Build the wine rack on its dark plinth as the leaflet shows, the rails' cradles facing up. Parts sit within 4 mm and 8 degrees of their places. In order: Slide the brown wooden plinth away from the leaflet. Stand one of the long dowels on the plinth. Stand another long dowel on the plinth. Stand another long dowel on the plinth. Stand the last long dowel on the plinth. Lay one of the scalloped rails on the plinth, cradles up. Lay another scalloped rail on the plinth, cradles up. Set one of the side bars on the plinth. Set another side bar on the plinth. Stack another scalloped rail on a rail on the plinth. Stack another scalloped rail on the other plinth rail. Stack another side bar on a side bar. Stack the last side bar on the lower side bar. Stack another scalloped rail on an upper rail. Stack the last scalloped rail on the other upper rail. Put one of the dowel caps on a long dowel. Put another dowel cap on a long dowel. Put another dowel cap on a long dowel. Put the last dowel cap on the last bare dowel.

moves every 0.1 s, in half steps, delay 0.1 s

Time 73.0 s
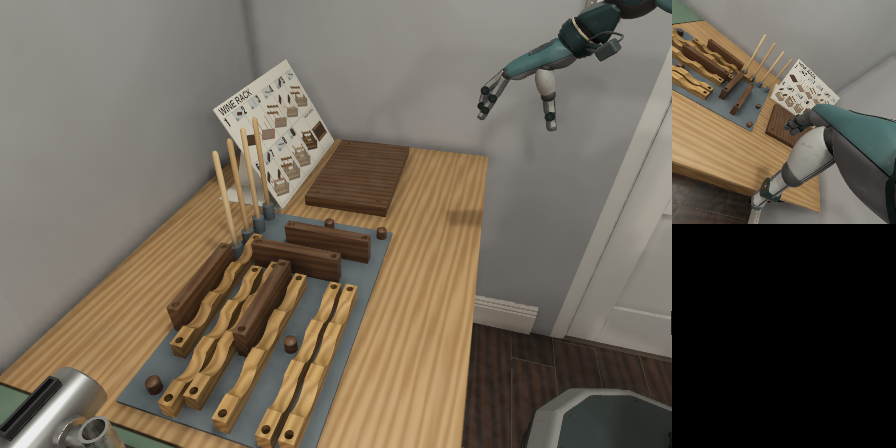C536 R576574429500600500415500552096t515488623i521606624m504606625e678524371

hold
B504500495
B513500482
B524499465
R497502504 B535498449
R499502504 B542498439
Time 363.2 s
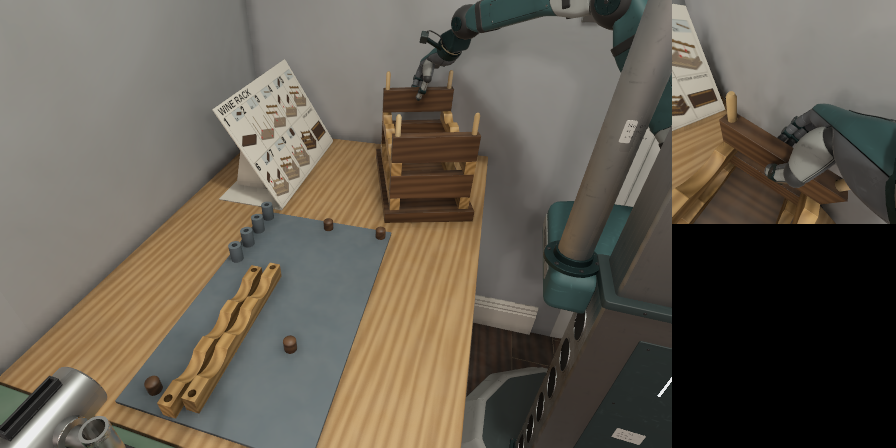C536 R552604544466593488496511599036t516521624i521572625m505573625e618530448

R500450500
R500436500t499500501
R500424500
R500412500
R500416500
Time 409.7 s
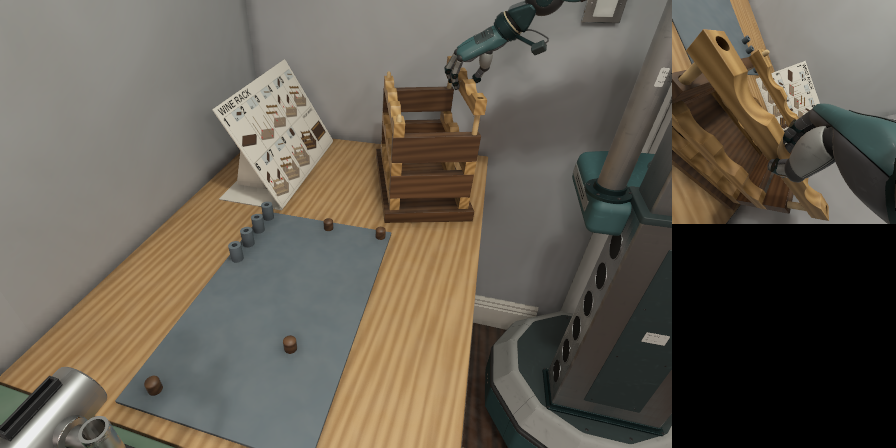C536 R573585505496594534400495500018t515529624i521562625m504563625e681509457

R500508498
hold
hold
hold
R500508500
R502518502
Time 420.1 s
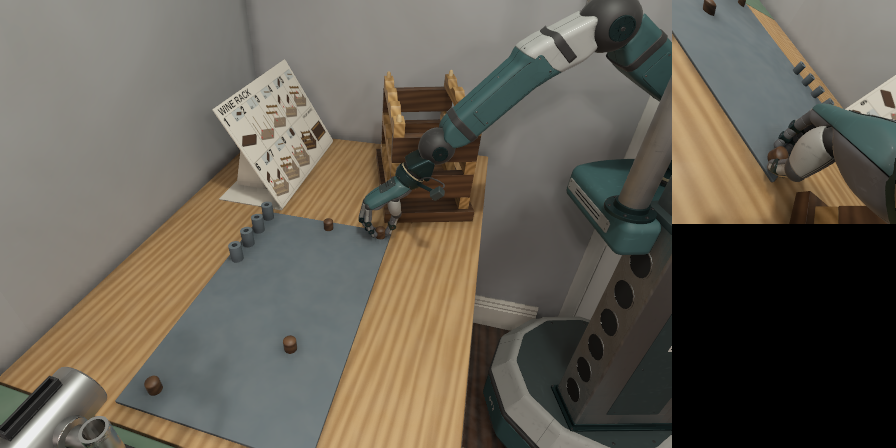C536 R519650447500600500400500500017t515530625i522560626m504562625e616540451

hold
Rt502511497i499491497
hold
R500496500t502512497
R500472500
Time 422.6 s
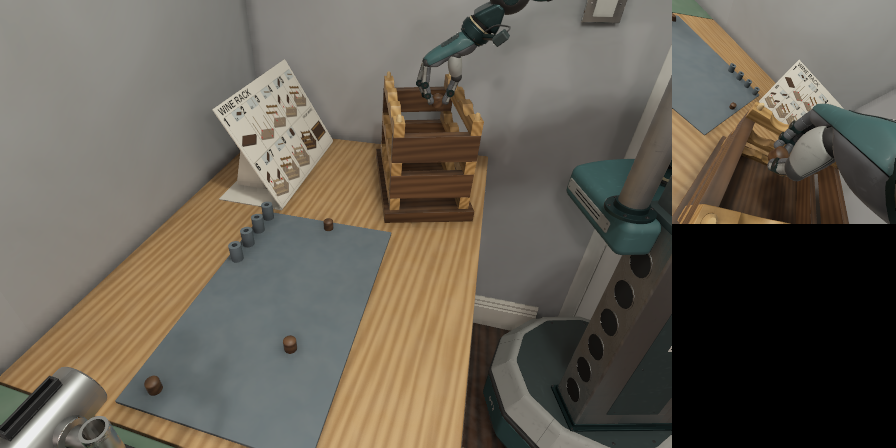C536 R552583484500600499404500528016t515530625i521560626m504561625e664511456

R525490617500524500500
R531490614500524500500
R535490613502522500500
R540490611502522500500
R544490610500522500500
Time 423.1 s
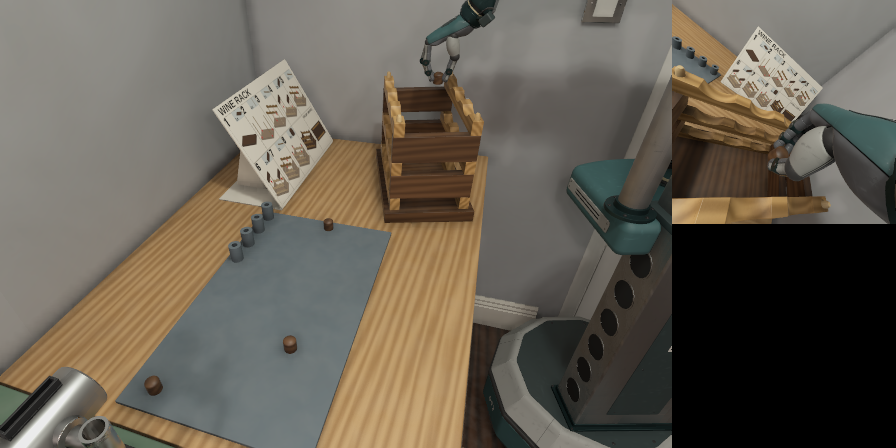C536 R559580516500600500413500550016t515530625i521560626m504561625e662512462

R548490608500522498500
R551490603500520500500
R546490586502518500500
R539494565502514500500
R525498538
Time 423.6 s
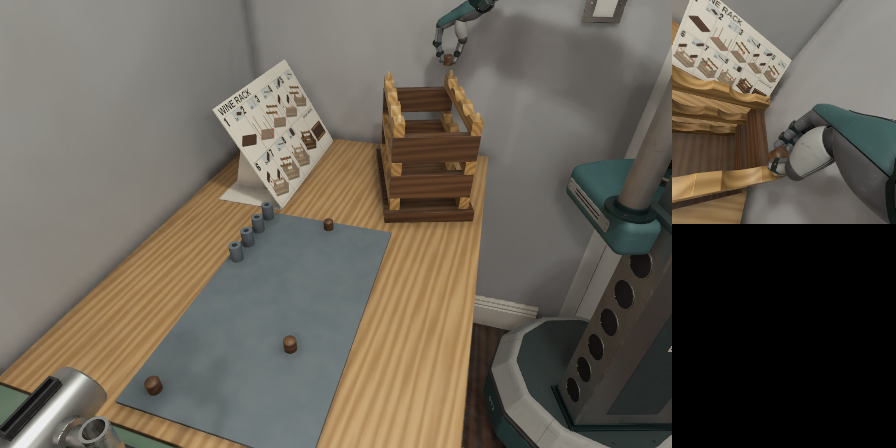C536 R571577540500600500424500565016t515530625i521560626m504561625e662513468

hold
hold
hold
hold
hold
R500516500
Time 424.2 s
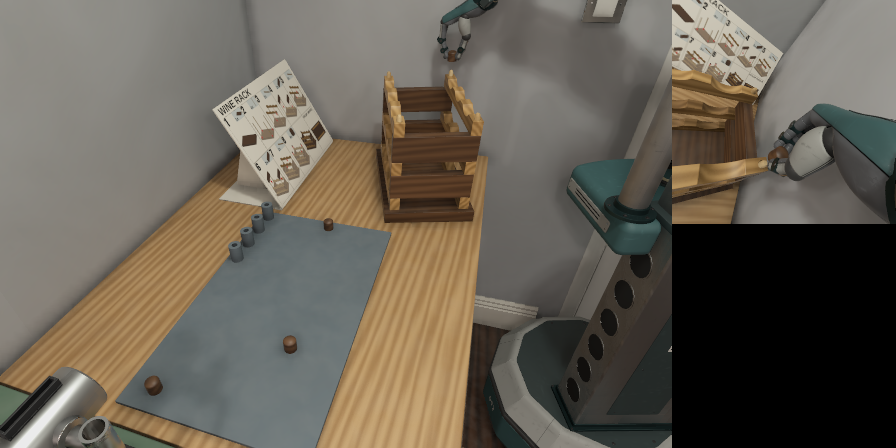C536 R573577543500600500425500566016t515530625i521560626m504561625e662513468

R498530500
R498530500
R500520498
R500516498
R500516500
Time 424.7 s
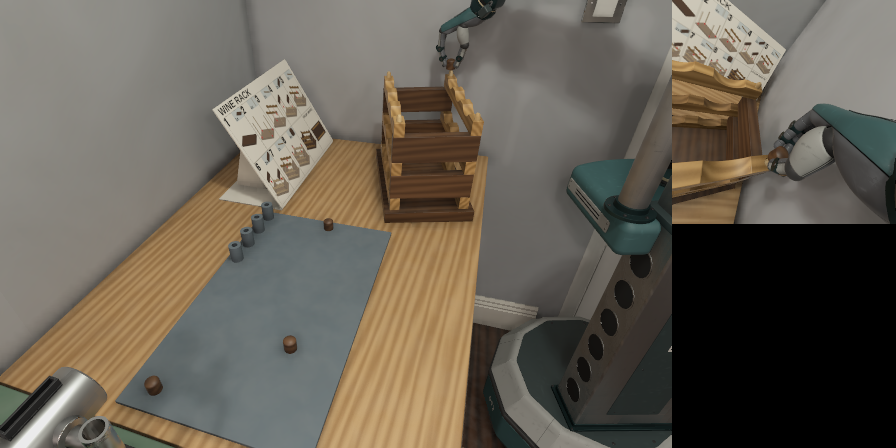C536 R573583543500600500425500566016t515530625i521560626m504561625e662514469

hold
hold
hold
R500508500
R500514500
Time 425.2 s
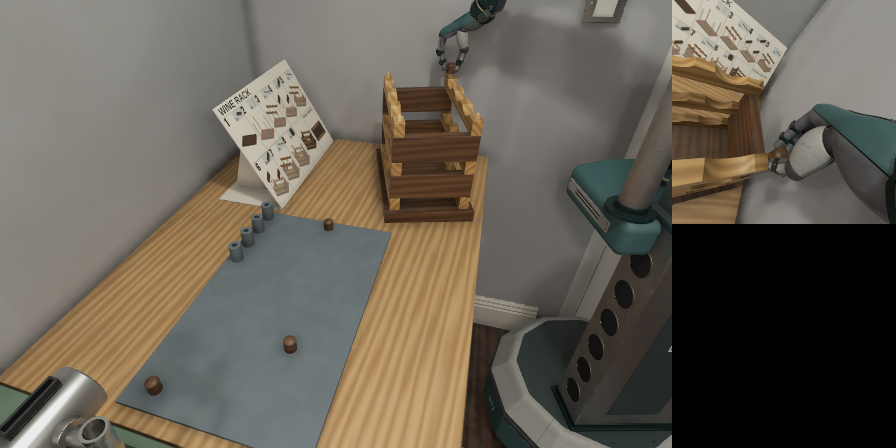C536 R573585543500600500425500566016t515530625i521560626m504561625e661514469

R500510500
hold
Rt503515496i500490497
hold
Rt502511497i499492498m500497499
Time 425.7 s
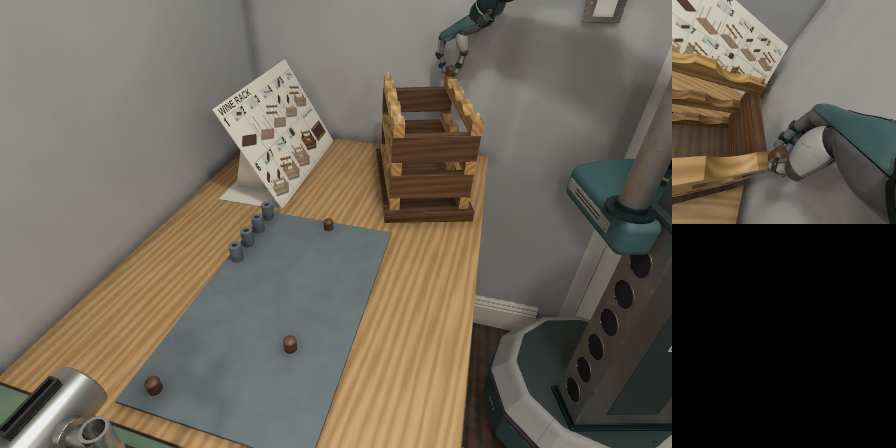C536 R573587543500600500425500566016t515530625i522560626m504561625e661514470

Rt500504499i499497499m500499499
Rt500499500i499501500m500501500
Rt500497500i500503500m500503500
Rt500495500i500505500m500505500
Rt500490500i500513499m500511500
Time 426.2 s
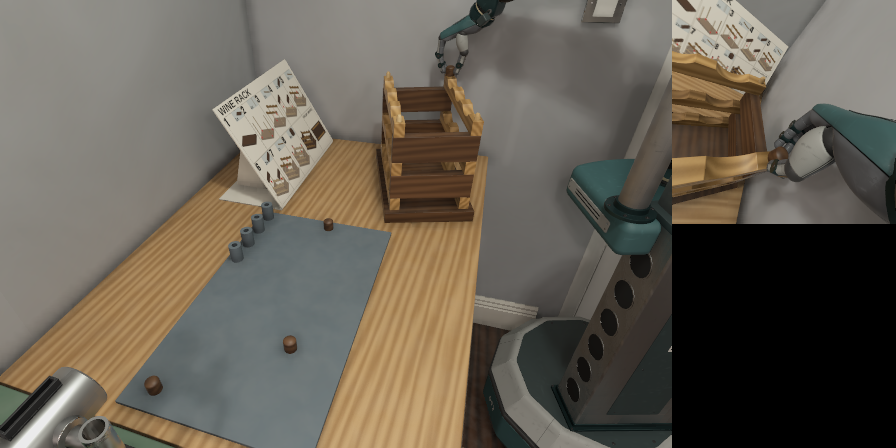C536 R572587543500600500425500566021t515527625i521563626m504563625e661514470

Rt500494500i500510499m500508500
Ri500506499
Rt500501500i500501500
hold
R500496500
R500478500
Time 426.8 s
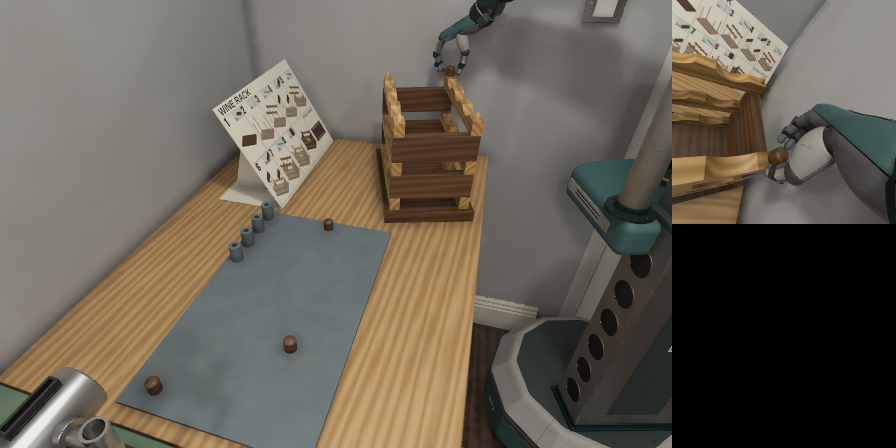C536 R572586543500600500425500566036t515521625i521573626m504572625e661514470

R500458500
R502446500
R502446500
R500468500
R500490500
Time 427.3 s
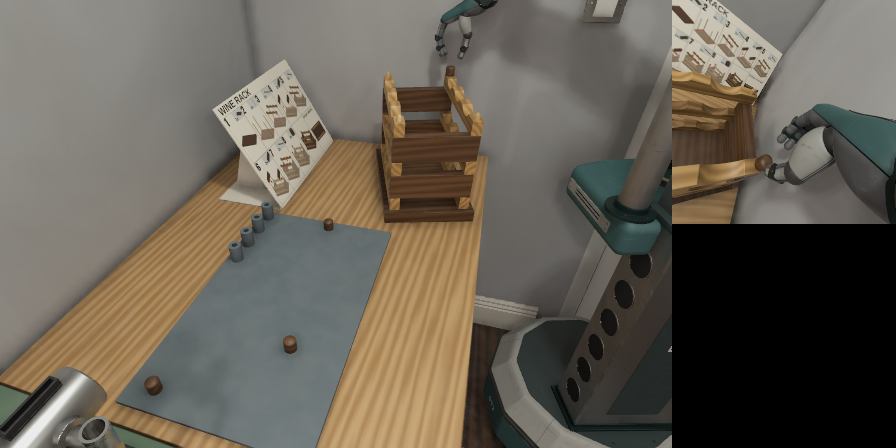C536 R573575543500600500425500566036t515521625i521573626m504572625e662513468

hold
hold
R503498470500496500500t500498500i500502500m500502500
R503496438500492500500
R505490412500488500500i500501500
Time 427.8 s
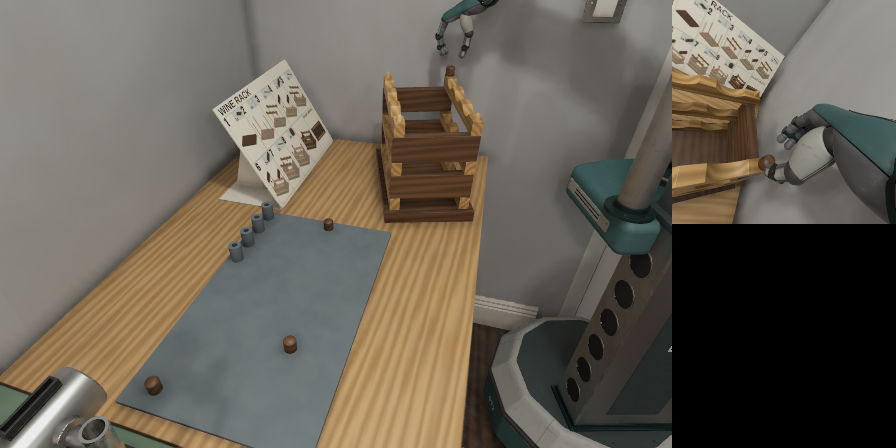C536 R573575539500600500424500565038t515521625i521574626m504573625e663513467

R505492400500484500500
R506492396498482500500
R504492391498482500500
R504492391498480500500
R504492391498478498500
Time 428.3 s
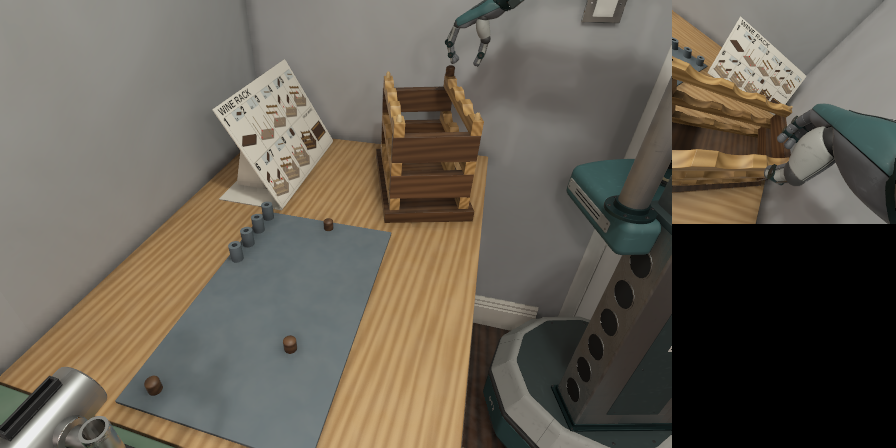C536 R575572513499600501415499552040t515520625i521574626m504574625e675509455

R503492389498478500500
R503492389498478500500
R503492389498476500500
R502492393498476500500
R502494407498480500500
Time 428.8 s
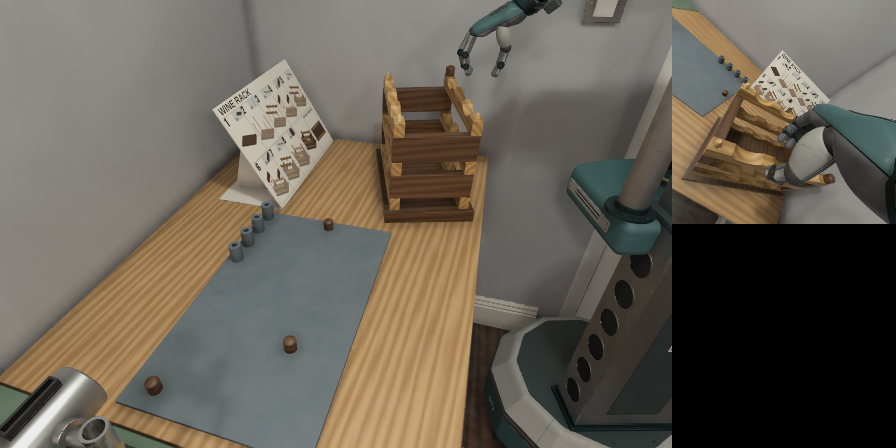C536 R577570482500600501405500531040t515520625i521574626m504574625e689509448

R501494429498484500500
R500498458498490500500
hold
hold
hold
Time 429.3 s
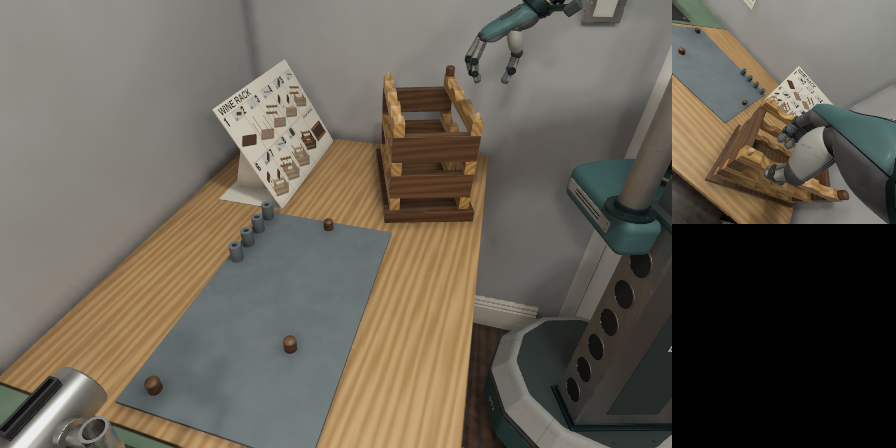C536 R577570473500600500403500524040t515520625i521574626m504574625e692509448

hold
hold
R500500500500500500500 B499500498
B497500491
B495500481
R500498500 B492500470
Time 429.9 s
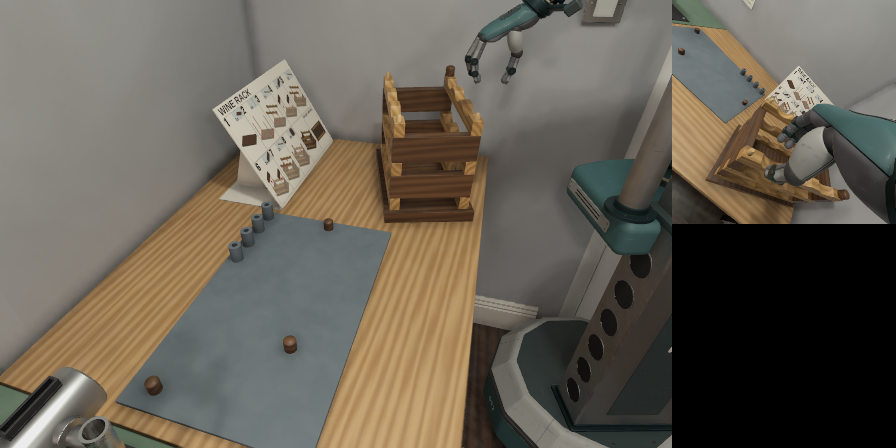C536 R578570474500600500403500526040t515520625i521574626m504574625e692509447

B489500460
R500500500 B486501450
R502500500 B484501442
B482501437
B480501431
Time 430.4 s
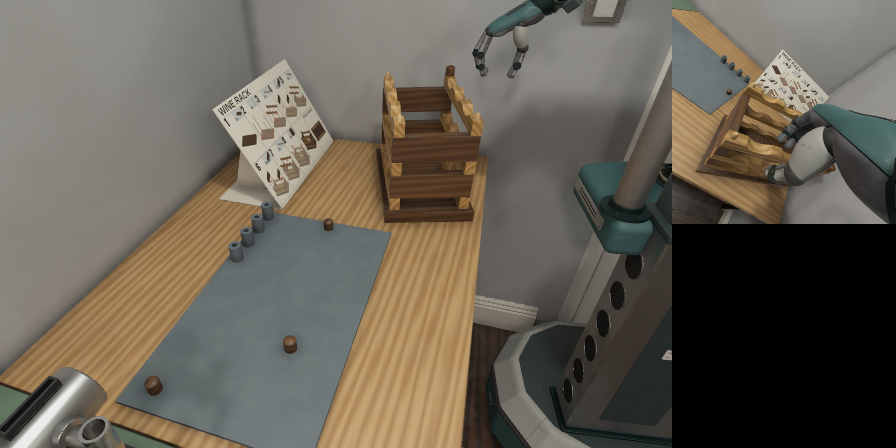C536 R586570485500600500409500542040t515520625i521574626m504574625e693509437

R500500500 B478501426
B478502422
B478502420
R502500502 B477502421
B477502423
